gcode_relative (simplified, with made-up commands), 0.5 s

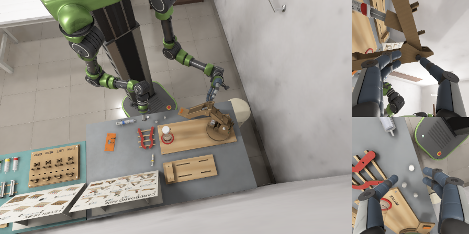R 328 -162 871, 1 2 -100, -70 71 1, 51, tips 0 -35 145, 12 34 147, -12 34 146. L 566 165 1047, 50 -86 -2, 23 11 97, 38, tips 0 29 146, 12 -27 147, -12 -27 147. Base. Camera 853 -320 2096, -29 22 -93, 63 77 -1

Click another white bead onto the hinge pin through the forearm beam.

T1 G91 G1 X-0.7 Y-0.8 Z-1.9 A-0.1 B0.1 C-0.1 S51.6
T2 G91 G1 X0.3 Y-0.2 Z-0.1 A0.0 B0.0 C0.0 S37.9
